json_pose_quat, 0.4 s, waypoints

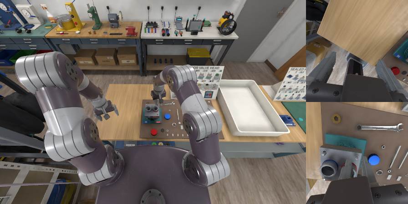R 502 -35 156, -1 0 -100, 33 -94 0, 23. L 352 282 215, 1 0 -100, 37 -93 0, 94. Base. Head 0 55. Camera 16 2 852, 57 0 -82, 0 -100 0
{"right": {"position": [0.502, -0.035, 0.156], "rotation": [0.000, -0.985, -0.170, 0.004], "gripper": 0.023}, "left": {"position": [0.352, 0.282, 0.215], "rotation": [0.000, -0.982, -0.190, -0.006], "gripper": 0.094}, "base": [0.000, 0.000, 0.000], "head": [0.002, 0.960]}

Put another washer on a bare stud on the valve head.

{"right": {"position": [0.484, -0.099, 0.162], "rotation": [0.000, -0.993, -0.116, 0.002]}, "head": [0.000, 0.960]}
